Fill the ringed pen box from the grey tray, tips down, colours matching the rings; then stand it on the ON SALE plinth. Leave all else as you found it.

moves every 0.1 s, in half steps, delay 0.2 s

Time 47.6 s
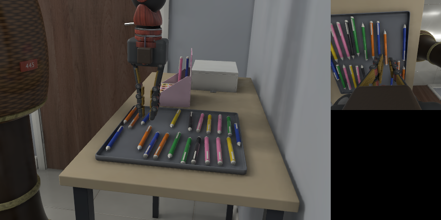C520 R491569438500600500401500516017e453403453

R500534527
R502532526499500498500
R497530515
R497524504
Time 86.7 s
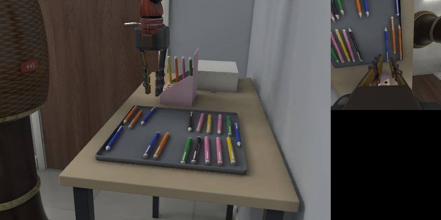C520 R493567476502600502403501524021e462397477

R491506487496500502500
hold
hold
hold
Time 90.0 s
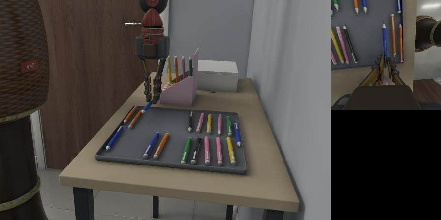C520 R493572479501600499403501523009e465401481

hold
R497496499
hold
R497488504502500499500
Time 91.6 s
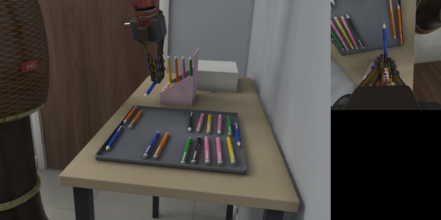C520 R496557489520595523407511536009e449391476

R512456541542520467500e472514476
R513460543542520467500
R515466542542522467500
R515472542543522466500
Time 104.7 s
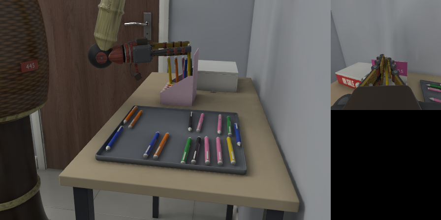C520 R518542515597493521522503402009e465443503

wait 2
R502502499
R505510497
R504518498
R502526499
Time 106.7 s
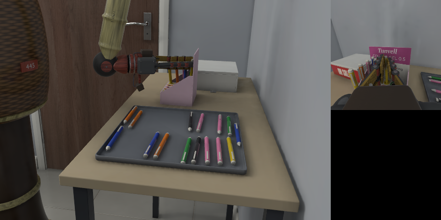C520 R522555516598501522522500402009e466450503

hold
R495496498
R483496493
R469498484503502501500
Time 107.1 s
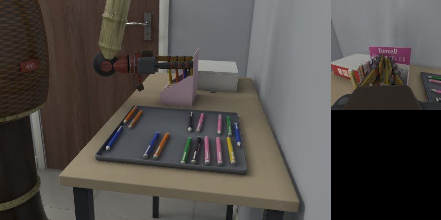C520 R522555516598501522522500402014e466450503

R456500462512508510500
R452502442520512521500
R461500433526516532500
R476500431527520543500
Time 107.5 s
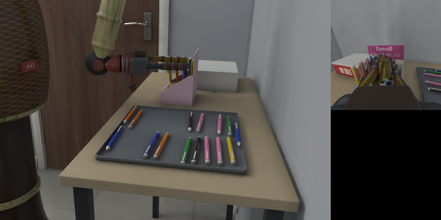C520 R514555509598508517517509402014e465448500

R490500429526522545500
R495502426527526543500
R500502421527528543500
R503502419526530541500
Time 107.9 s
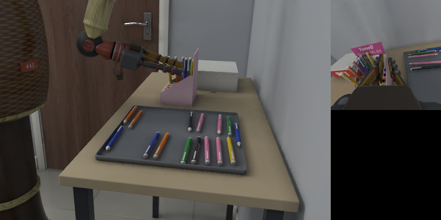C520 R511556494593535507495530405014e464430490

R506502416525532539500
R508506415524536537500
R514504414524536537500
R516504413523536535500
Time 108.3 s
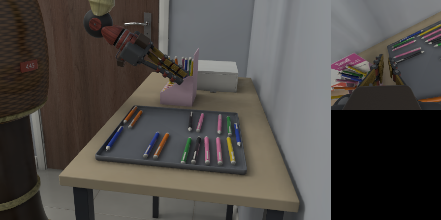C520 R512558476580560495464542417014e460413479

R518504409522538534500
R518508409522538534500
R521508410522538534500
R520510408521538532500
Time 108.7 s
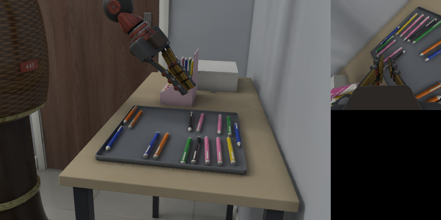C520 R517561458561579489434542438014e457403469

R523510409520538530500
R523512409520538530500
R526512410520538530500
R525514408518538531500
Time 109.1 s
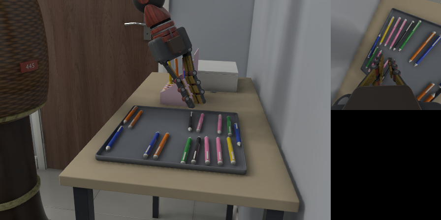C520 R522564438538592489412532466014e457403458

R524516407518538531500
R521518406517540532500
R524520411515536528500
R522522416510530524500
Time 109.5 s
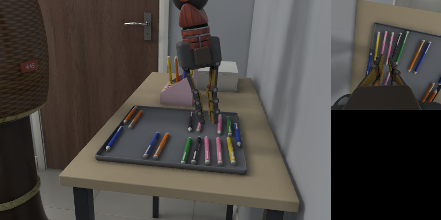C520 R528568419513599495401513496014e461415446

R516518435506520515500
R509510457501510506500
R502502478499504498500
R499498494499502498500
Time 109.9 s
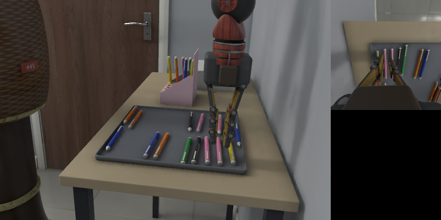C520 R533573405499600501401499512014e464430438

hold
hold
hold
R497498499
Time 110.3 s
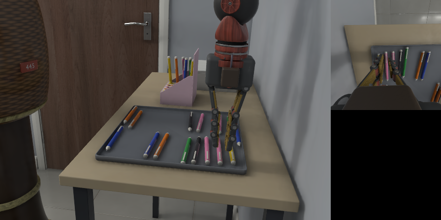C520 R533573404500600500401500513014e464431438

R496500497
R495512494499498498500
R495526491
R496532493
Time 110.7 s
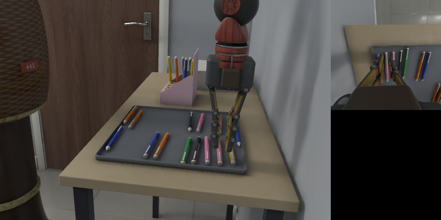C520 R533574403500600500401500513014e464432437

R498526496
R497518499
R496512502
R496504502
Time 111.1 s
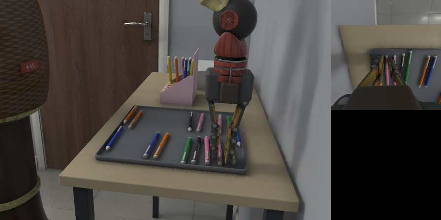C520 R533581402500600500401500513014e465437436

hold
hold
R497496499500500500486
hold
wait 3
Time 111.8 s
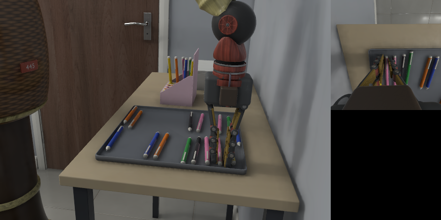C520 R533582402500600500401500513014e465438436

hold
hold
hold
R497494499
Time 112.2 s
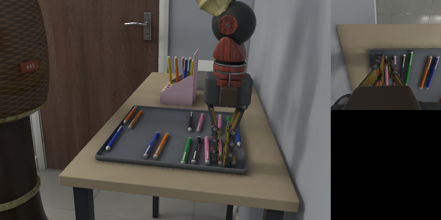C520 R533582402500600500401500513009e465438436

R497482499
R497466499
R498450501
R496446502
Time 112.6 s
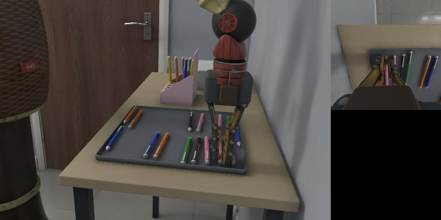C520 R533579402501600500401501513009e464435436

R496462502
hold
hold
hold
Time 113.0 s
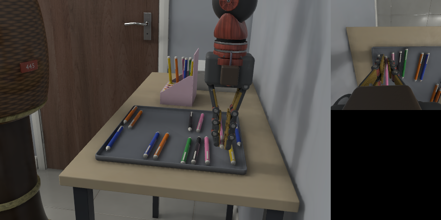C520 R533572403500600500401500513009e463430437

hold
hold
hold
R497494499
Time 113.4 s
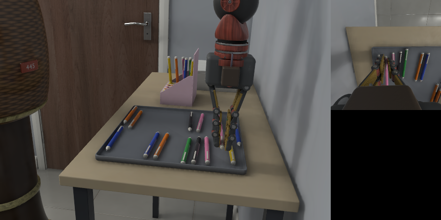C520 R533572402500600500401500513009e463430437

hold
hold
hold
R494490514499498498500
R489480531498494496500
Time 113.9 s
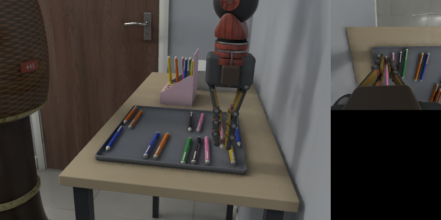C520 R533572402500600500401500513009e463430437

R479466556495486491500
R473458577493478486500
R470456590488470477500
R470458590486466473500
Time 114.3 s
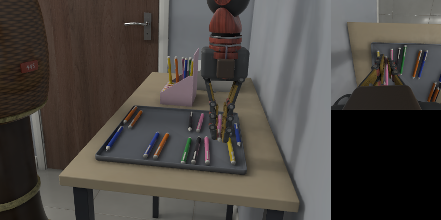C520 R530567411506600497400506505009e461416444

R469464588485464472500
R470466585485464472500
R473472577484466474500
R476474571485470476500
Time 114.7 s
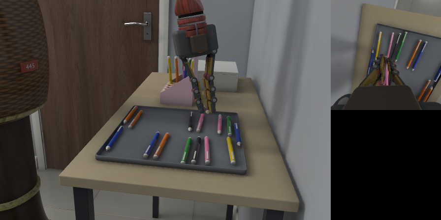C520 R524559430527596490405525479009e455400456

R476476575485470476500
R473474584484468474500
R472474589483464471500
R471474592482464469500
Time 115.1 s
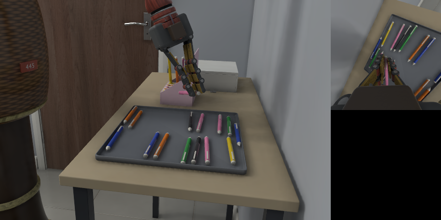C520 R519554446547587487419537454009e451394465

R472476589482462469500
R474478585481462467500
R476482584481462467500
R478482584483460466500
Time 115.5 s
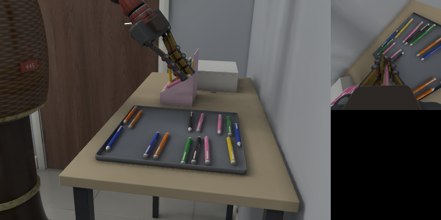C520 R513549465568573491444543430009e451396475

R480482583483460466500
R478484579483460464500
R480486578482460462500
R481488577484462461500
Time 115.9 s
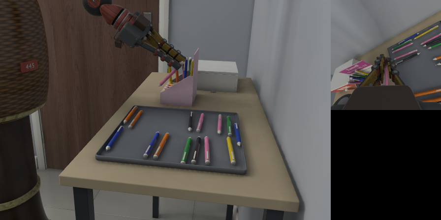C520 R509545483584554502476541412009e453405482

R486488577483464459500
R487490574484466456500
R488492572486466455500
R490494568487468453500
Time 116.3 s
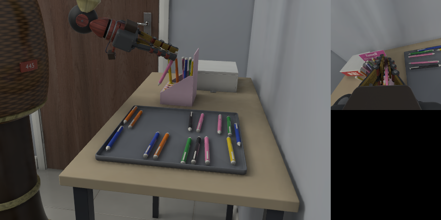C520 R505543499593530520511530405009e457421486

R496494565487470453500
R502494564486472455500
R508494559489476465500
R511496546493484481500
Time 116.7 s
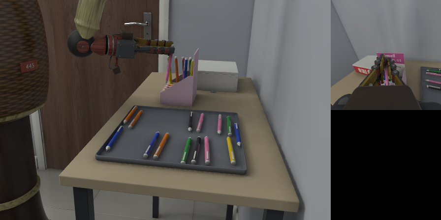C520 R504541514592502538538511408009e460440488

R513496529496490493500
R507496514
R502498504
Re480496501
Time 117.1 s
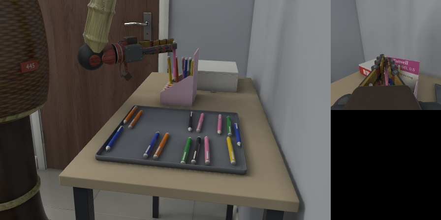C520 R507541522588492548548500412009e460443490

hold
hold
hold
hold
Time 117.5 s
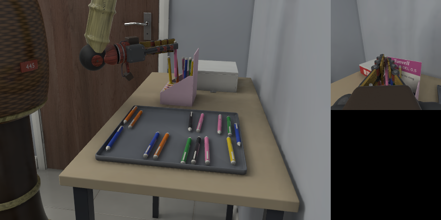C520 R507541522587493548548501412009e459443490

Re492498502
hold
hold
R499506498497500499500
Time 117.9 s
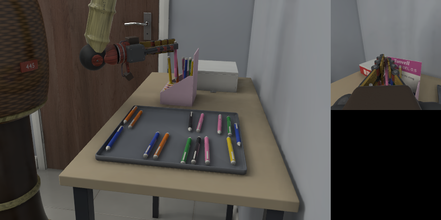C520 R508541523588493548548501412009e458443490

R504518498
R504526500497500499500
R502526499
R500532500
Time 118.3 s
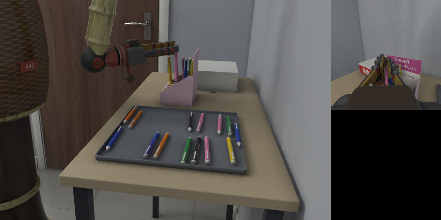C520 R509545523587493548548499412009e459446490

R501536502497500504500
R505534504494500510500
R508524507491500514500
R505510504494500510500
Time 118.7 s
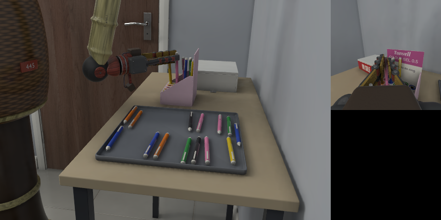C520 R510553523588496548548499412009e460452490

hold
hold
hold
R497498499
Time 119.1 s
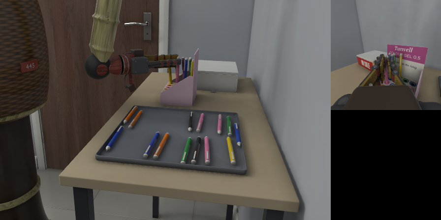C520 R511555524588502548548498412009e460450491

R497498499500500500510
R497496499500500500505
hold
hold
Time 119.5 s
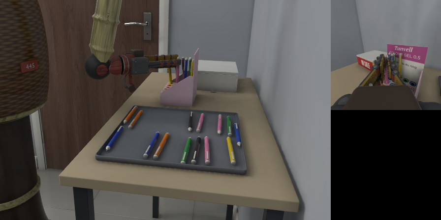C520 R511555524588502548548498412009e460450491

hold
hold
R495498498
R486498489502502499500
